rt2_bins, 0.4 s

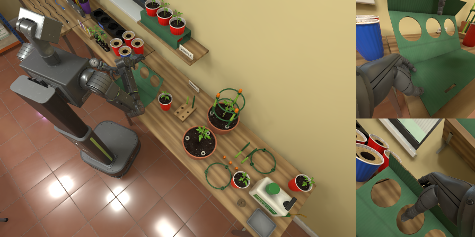R 486 -133 925, 28 -2 -96, 96 -8 28, 81, tips 12 -9 104, 18 89 104, 3 88 106, -11 87 103, -23 84 88. L 393 5 778, -33 -61 -72, -88 48 0, 28, tips 7 -11 104, 11 -66 105, 5 -37 62, -8 -34 55, -18 -33 50. Base. Camera -323 -782 2091, 41 16 -90, 42 -91 3

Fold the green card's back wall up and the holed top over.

0 128 128 128 128 128 128 0 128 128 128 128 128 128 128 128 128 128 130 128 128 128 128 131 125 117 128 128 128 174 129 139 130 127 119 130 128 128 129 128 128 129 128 128 128 128 128 128
